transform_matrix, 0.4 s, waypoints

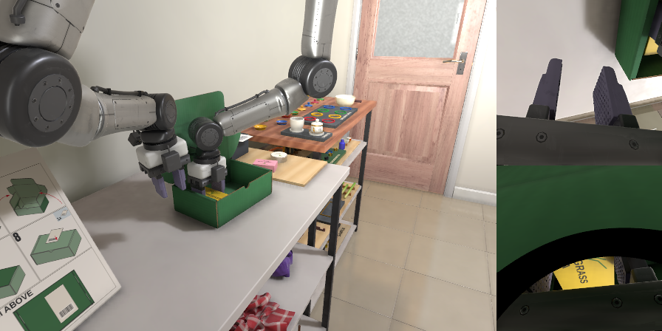R 211 11 40, 0 0 -100, 3 -100 0, 60. L 183 152 131, 1 -13 -99, -22 -97 12, 35. Base. Camera -389 576 457, 59 -72 -37, -78 -63 -1
right matrix: 0.999 0.032 -0.002 0.211 0.032 -0.999 0.002 0.011 -0.002 -0.002 -1.000 0.040; gripper: 0.060
left matrix: 0.975 -0.223 0.005 0.183 -0.221 -0.967 -0.129 0.152 0.034 0.124 -0.992 0.131; gripper: 0.035
base: 0.000 0.000 0.000

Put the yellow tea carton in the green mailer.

right matrix: 0.999 0.032 0.000 0.212 0.032 -0.999 0.004 0.010 0.000 -0.004 -1.000 0.024; gripper: 0.069
left matrix: 0.975 -0.224 0.005 0.183 -0.221 -0.967 -0.129 0.152 0.034 0.125 -0.992 0.131
